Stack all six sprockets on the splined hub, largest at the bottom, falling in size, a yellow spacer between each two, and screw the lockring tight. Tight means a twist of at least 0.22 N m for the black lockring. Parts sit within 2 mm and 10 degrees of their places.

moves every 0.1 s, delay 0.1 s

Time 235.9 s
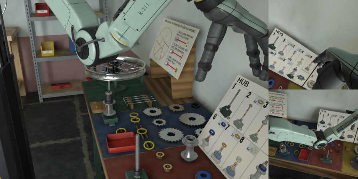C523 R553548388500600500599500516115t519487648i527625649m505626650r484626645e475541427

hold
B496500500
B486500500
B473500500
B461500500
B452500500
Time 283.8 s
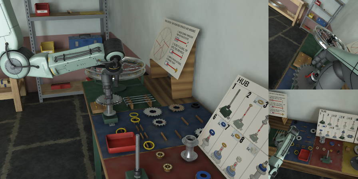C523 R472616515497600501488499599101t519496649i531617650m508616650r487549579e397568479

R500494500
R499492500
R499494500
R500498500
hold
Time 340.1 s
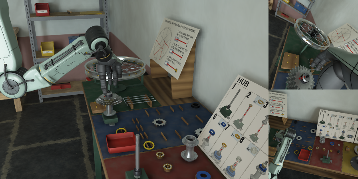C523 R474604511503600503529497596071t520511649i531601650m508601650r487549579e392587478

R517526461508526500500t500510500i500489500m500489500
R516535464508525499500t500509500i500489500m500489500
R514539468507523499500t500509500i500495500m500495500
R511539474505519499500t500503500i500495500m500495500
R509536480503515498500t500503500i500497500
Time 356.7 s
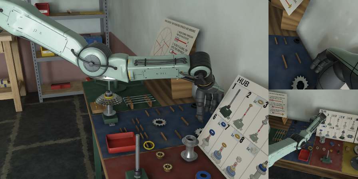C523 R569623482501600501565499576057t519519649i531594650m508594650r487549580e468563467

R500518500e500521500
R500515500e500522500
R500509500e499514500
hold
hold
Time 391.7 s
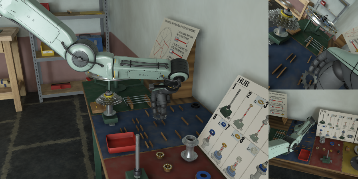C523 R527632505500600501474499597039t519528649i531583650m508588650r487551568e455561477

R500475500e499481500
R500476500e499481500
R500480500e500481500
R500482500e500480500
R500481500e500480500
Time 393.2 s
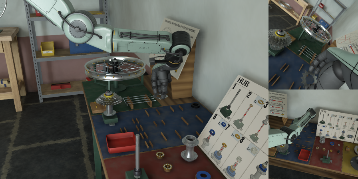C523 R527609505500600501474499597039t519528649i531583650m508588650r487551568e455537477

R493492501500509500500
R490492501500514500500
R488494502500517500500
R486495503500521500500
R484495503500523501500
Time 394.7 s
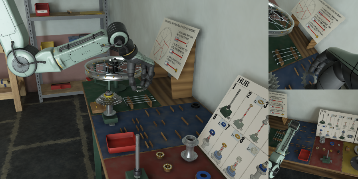C523 R504602509500600502577499563039t519528649i531583650m508588650r487551568e402567479

R483499503500525500500
R483498503500524500500
R483498503500524500500
R483499503500525500500
R483500503500525500500
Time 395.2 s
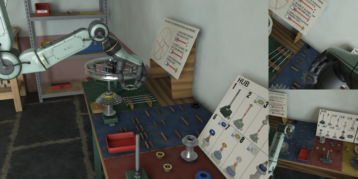C523 R495601510500600502598499521039t519528649i531583650m508588650r487551568e386569479

R483500503501525500500
R482500504501525500500
R483500504500525501500
R483500503500525501500
R483500503500525501500
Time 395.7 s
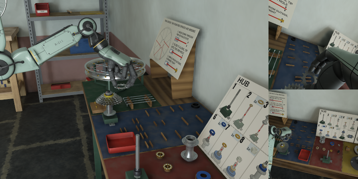C523 R486601512502600503596499473039t519528649i531583650m508588650r487551568e381569478

R483501504500525501500
R483502504500525501500
R484503503500523501500
R486504503500521501500
R488506503500519501500
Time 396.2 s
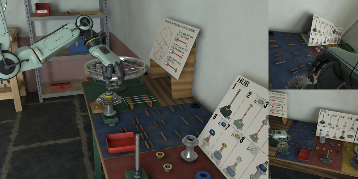C523 R477601514504600502574498432039t519528649i531583650m508587650r487551568e383569480

R490508502500515501500
R494512502501508502500
R498514500
R500509499500500501500
R500503500
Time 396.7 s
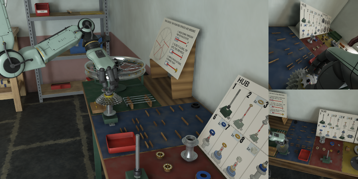C523 R472606515504600502557499418039t519528649i531583650m508588650r487551568e386569482

hold
hold
R500501501
hold
R499502501
R499504500
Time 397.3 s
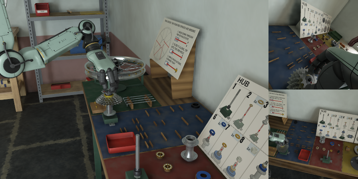C523 R472607515503600502557499418039t519528649i531583650m508588650r487551568e386569482

R500504500
R501504500
R500504500
R500504500
R500503500
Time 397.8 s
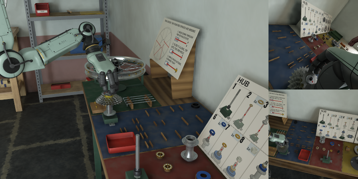C523 R472610515503600502557499418039t519528649i531583650m508588650r487551568e385569482

R500503500
hold
R500501500
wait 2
Rt502509498i499495499m500497499r500500501
Rt501501499i499502500m500502500r500498505
Rt501492500i500510500m500507500r500499506
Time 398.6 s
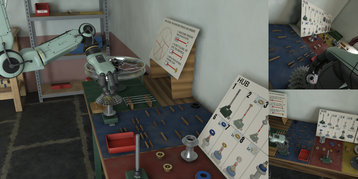C523 R472611515503600502557499418039t519528649i531583650m508588650r487551568e385569482

Rt501488500i500512500m500508500r500497509
Rt500487501i500512500r500498508
Rt500490500i500505500
Rt500497500i500501500r500500502
Rt500501500
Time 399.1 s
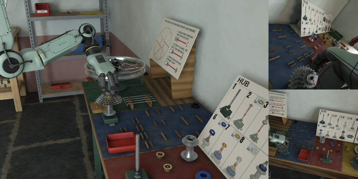C523 R472611515503600502557499418062t519515649i531597650m508596650r487548579e385569482

hold
R500499500
hold
R500498500
R500496500
R500492500
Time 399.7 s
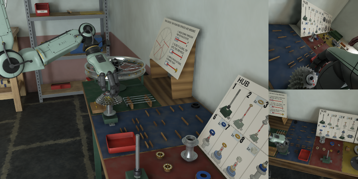C523 R472610515503600502557499418061t519516649i531596650m508596650r487548579e385569482

R500492500
hold
hold
hold
R511495503500498500500t500503500i500496500m500497500
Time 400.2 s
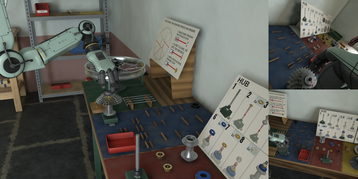C523 R472608515503600502557499418061t519516649i531596650m508596650r487548579e386569482

R522490507500495500500t500505500i500495500m500495500
R532486511500493500500i500495500
R539483513500492500500i500498500m500499500
R544480514500491500500t501512498i499494499m500495499r500501498
R545479515499490500500t500502500i500499500m500499501r500501500
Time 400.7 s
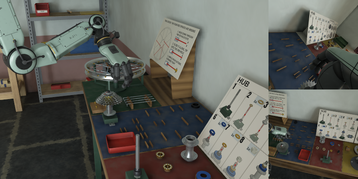C523 R488601520503600502566500425051t520521649i531591650m508591649r487548579e395567488

R546479515499489500500t500506499i500496500m500496500r500500499
R546479515500489500500t499495501i501502501m500501501r500500501
R546479515500489499500m500501500
R546480515500490499500i500502500r500500501
R547480516500490500500
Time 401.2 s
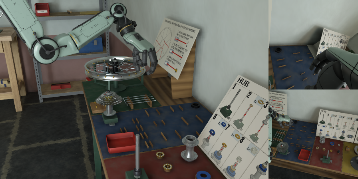C523 R513590528501600501580500440048t519523649i531589650m508589650r487549579e414561499

R547479516500489500500
R547480515499489499500
R547480515499489499500
R546480516500489499500
R546481516500490499500
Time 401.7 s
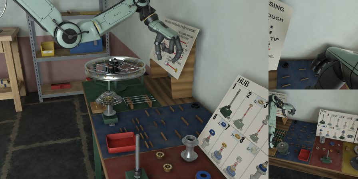C523 R539579536500600499590500457049t519522649i531590650m508590650r487549579e435549507

R547482516500490499500
R547482516500489499500
R543485514501490499500
R537488512501492498500
R529493510500493498500
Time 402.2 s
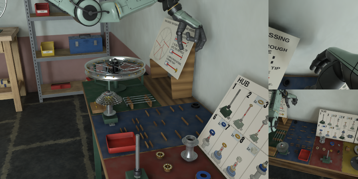C523 R564570544500600499597500475049t519522649i531590650m508590650r487549580e455528512

R520498508500495499500
R510500504501497499500
R503501501
hold
hold
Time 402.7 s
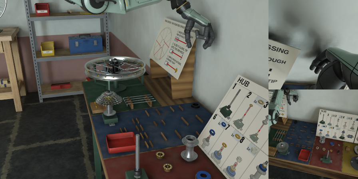C523 R572569547501600499598499481049t519522649i531590650m508590650r487549580e462518514

hold
R500500501
R500501501
R500504500e500504500
R499509500e500510500
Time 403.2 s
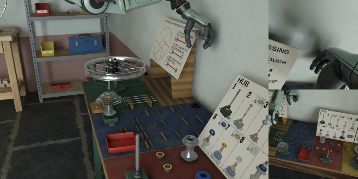C523 R572569547501600499598499481049t519522649i531590650m508590650r487549580e462518514

R500514500e500515500
R500518500e500518500
R500522500e500520500
R500525500e500521500
R500524500e500521500
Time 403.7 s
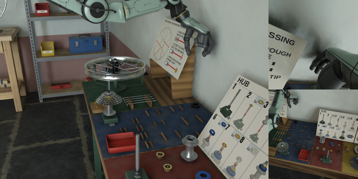C523 R571579547501600499598499481049t519522649i531590650m508590650r487549580e462526514

R500522500e500521500
R500520500e500521500
R500520500e500521500
R500521500e500521500
R500520499e500521500
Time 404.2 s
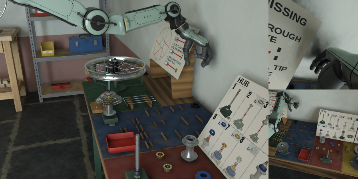C523 R571591547501600499598499481049t519522649i531590650m508590650r487549580e462538514

R500520499e500520500
R500519500e500519500
R500519500e500519500
R500518500e500519500
R500518500e500519500
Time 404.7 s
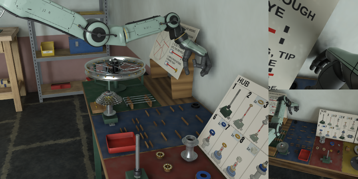C523 R571602547501600499598499481049t519522649i531590650m508590650r487549580e462549514

R500518500e500519500
R500519500e500520500
R500520500e500521500
R500520500e500521500
R500521500e500521500
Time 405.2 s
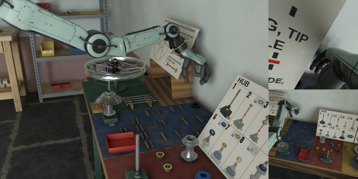C523 R572613547501600499598499481049t519522649i531590650m508590650r487549580e462560514

R500521500e500521500
R500520500e500521500
R500521500e500521500
R500521500e500521500
R500519500e500521500
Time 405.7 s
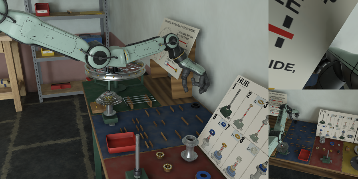C523 R572625547501600499598499481049t519522649i531590650m508590650r487549580e462571514

R500515500e500521500
R500511500e500516500
R499506500e500508500
hold
hold
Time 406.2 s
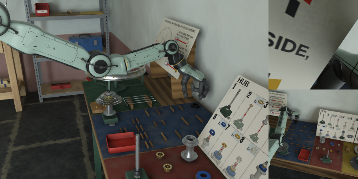C523 R572631547501600499598499481049t519522649i531590650m508590650r487549580e462580514

hold
hold
R503507500
R505512500
R505513500
R505512500
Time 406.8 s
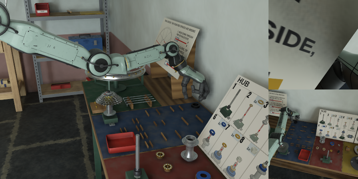C523 R572633547501600499598499481049t519522649i531590650m508590650r487549580e463578514

R503512500
R501511500
R500508500
R500505500
R500504500
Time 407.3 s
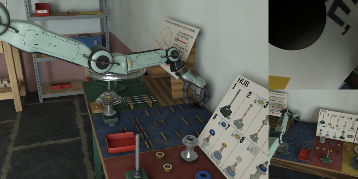C523 R574639547501600499598499481049t519522649i531590650m508590650r487549580e464576514

R500503500
hold
hold
Rt500503500i500498500m500498500
Rt500507500i500494500m500495500
Rm500495500
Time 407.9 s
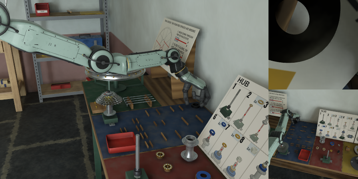C523 R574640547501600499598499481046t519523649i531589650m508589650r487549580e464576514

Rt500506500i500494500m500495500
Rt500505500i500501500m500495500
Rt500505500m500495500
Rt500505500m500498500
Rt500505500m500500499
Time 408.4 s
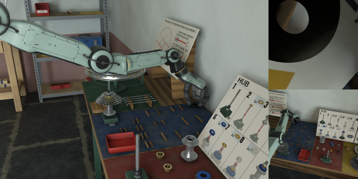C523 R574640547501600499598499481033t519532649i531586650m508582650r487549580e464576514

Rt500503499i500497499m500497499
Rt501505498i500495499m500495499r500500498
Rt501505498m500496499r500500496
Rt501505499i500497500m500495499
Rt500504499r500500496
Rt500505499i499498500r500500497
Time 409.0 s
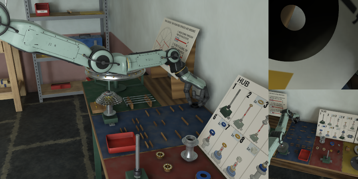C523 R574640547501600499598499481025t520537648i531582649m508581650r487549576e464576514

R499501501t500505499m499495499r500500497
R499500501t500504499i500498499m499495498r500501497
Rt501505499m500494498r500501497
R500499500t501506498i500498499r500501497
Rm500494498r500501497
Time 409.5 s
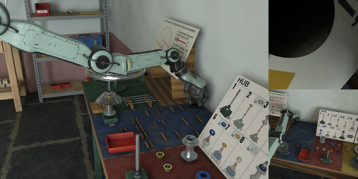C523 R574640547501600499598499481021t520540647i530579649m508581650r487550571e464576514

R501497500
R501495500i500499500r500501498
R500492500
R499490500r500501499
R500487500t500505499i500498500m500495498
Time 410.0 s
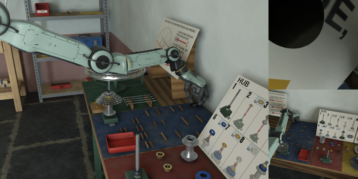C523 R574638547501600499598499481016t520543646i530578648m508578649r487551568e464576514

R500486500m500498499
R500491499t499490504i500504502m500502502r500497512
R500497499499500500500t499493503i500501501m500500502
Rt499497503i500499501m500499502r500498510
R500500501t500503500i500496500m500496500
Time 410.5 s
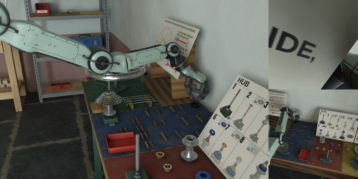C523 R574633547501600499598498481018t520540648i530579650m508575649r487548576e464576514

Rt500505500i500496500m500496500
Rt500505500i500495500m500495500
Ri500496500m500496500
Rt500504500i500496500m500495500
Rt500504500i500495500m500495500
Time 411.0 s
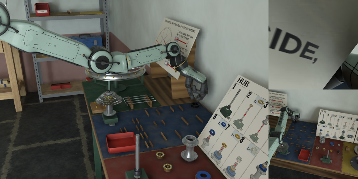C523 R574633547501600498598498481006t520546649i530573650m508569650r487548579e464576515

Rt500502500i500497500m500498500
R500497500t500492500i500502500m500506500
R500494500t500488500i500507500m500511500
R500494500t500486500i500510500m500513500
Rt500487500i500511500m500512500
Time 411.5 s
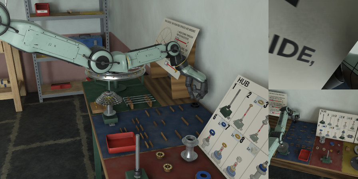C523 R574632547501600498598498481010t520542649i530572650m508571650r487548579e464576515

Rt500488500i500511500m500511500
R500500500t500488500i500511500m500511500
hold
hold
hold
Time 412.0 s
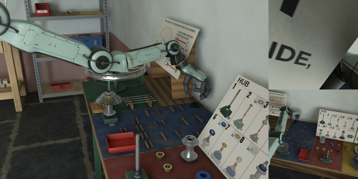C523 R574631547501600498598498481045t520524649i530588650m508588650r487548579e464576515

hold
R499505502
R499510504
R498511505
R499511504
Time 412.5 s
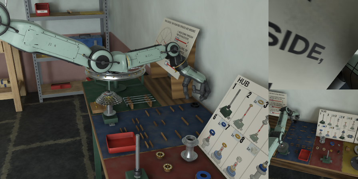C523 R574634548501600498598498481048t520523649i530589650m508590650r487548579e464576515

R499512502
R500510501
R500508500
R500505500
R500504500
